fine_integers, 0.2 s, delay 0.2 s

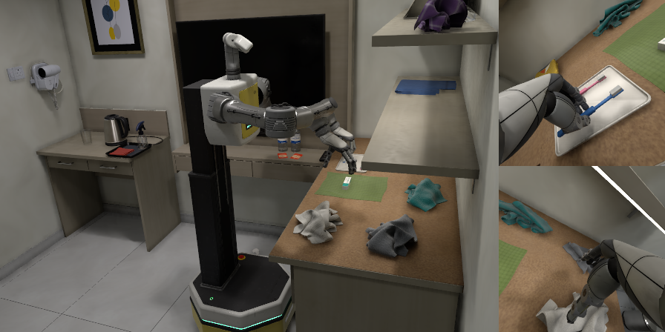R 554 -130 211, 0 0 -100, 96 -28 0, 104, tips 9 -10 133, 25 112 135, 7 113 135, -11 113 131. L 472 458 52, 2 0 -100, -100 0 -2, 10, tips 16 -38 134, 25 -64 135, 6 -64 135, -11 -61 131. Base. Camera 884 -1787 887, -37 85 -36, 92 38 -7
55430,-13030,21138,-25107,-18823,9,10370,876,-995,13308,2490,11223,13493,654,11267,13535,-1139,11306,13135,47202,45755,5158,-22073,22147,-243,961,1648,-3791,13395,2482,-6387,13507,629,-6357,13457,-1133,-6110,13143,0,0,0

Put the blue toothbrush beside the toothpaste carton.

55426,-13030,21139,-25105,-18823,6,10370,877,-993,13308,2491,11222,13493,655,11266,13535,-1140,11305,13136,47349,43615,6130,-22073,22145,-240,0,1549,-4492,13194,2438,-5930,13375,627,-6243,13409,-1131,-5928,13072,0,2,-1
